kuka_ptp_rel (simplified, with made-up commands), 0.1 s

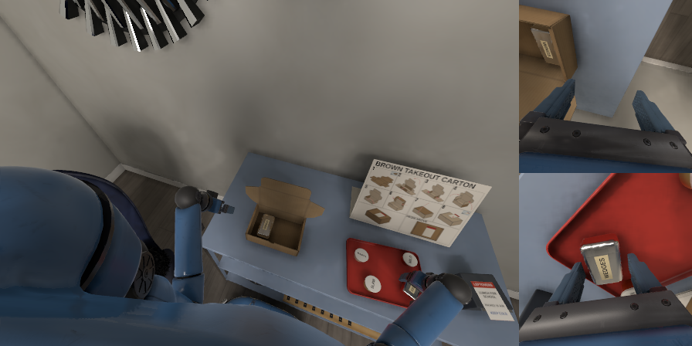R joints 38 4 86 4 -76 -16, 429 -473 832, 23 -9 -97, 40 92 0, 70. L joints 27 -11 122 18 -92 -24, 423 313 962, 42 -13 -90, 3 99 -13, 94. Torso joints 782. Base. Head 20 52. Camera 101 26 1701, 58 21 -79, 34 -94 0

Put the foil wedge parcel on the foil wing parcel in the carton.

R: GRIP(66.7)
